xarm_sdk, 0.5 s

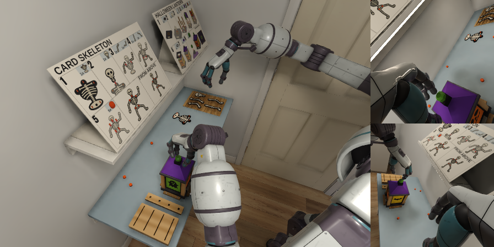R 727 89 421, -1 0 -100, 28 96 0, 45, tips 21 25 153, 30 90 155, 6 91 154. L 566 436 259, 1 17 -98, -100 -1 -2, 46, tips 21 -26 153, 35 -94 156, 9 -90 155. Base. Camera 161 769 958, 55 -48 -69, -63 -77 3
right.set_servo_cartesian([727.5, 88.5, 421.4, -179.7, -0.6, 163.7])
right.set_gripper_position(319)
right.move_thumb(20.9, 25.2, 153.0)
right.move_index(30.4, 89.9, 154.9)
right.move_middle(6.0, 90.5, 154.1)
left.set_servo_cartesian([565.6, 435.7, 258.6, -179.1, 10.0, -89.3])
left.set_gripper_position(328)
left.move_thumb(21.2, -25.7, 153.4)
left.move_index(35.1, -93.8, 155.9)
left.move_middle(8.7, -90.4, 155.0)
base.move(0.0, 0.0, 0.0)

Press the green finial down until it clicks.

right.set_servo_cartesian([727.5, 88.3, 422.1, -179.8, -0.6, 163.7])
right.move_thumb(20.9, 25.3, 153.0)
right.move_middle(6.0, 90.3, 154.1)
left.set_servo_cartesian([502.3, 483.5, 294.6, -179.6, 10.3, -89.4])
left.set_gripper_position(358)
left.move_thumb(21.3, -23.3, 153.4)
left.move_index(34.0, -94.3, 154.9)
left.move_middle(8.7, -92.6, 155.0)
base.move(0.2, 0.1, 0.0)
